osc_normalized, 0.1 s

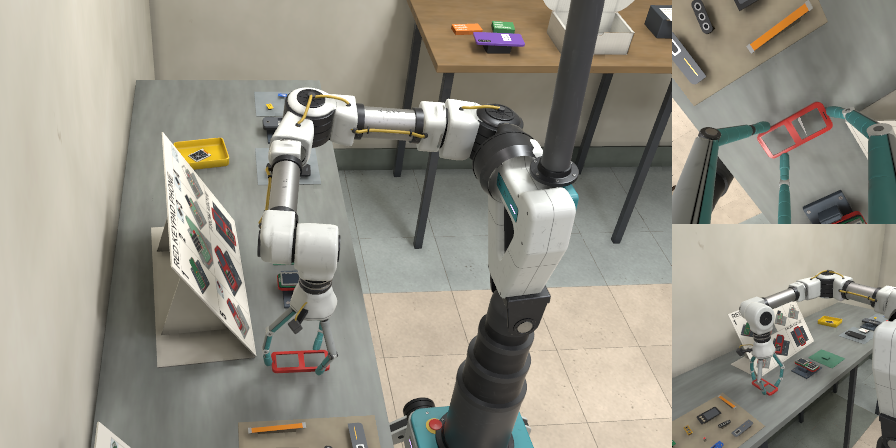R 460 111 37, 0 0 -100, 47 -89 0, 82, tips 0 -31 200, 67 39 199, -29 18 200. Camera 666 1150 1266, -17 -75 -64, -98 16 7

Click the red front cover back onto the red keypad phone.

[0.000, 0.000, 0.013, 0.000, 0.000, 0.000, 0.23, 0.000, 0.000, 0.000, 0.000, 0.000, 0.000, 0.000, 0.000, 0.000]
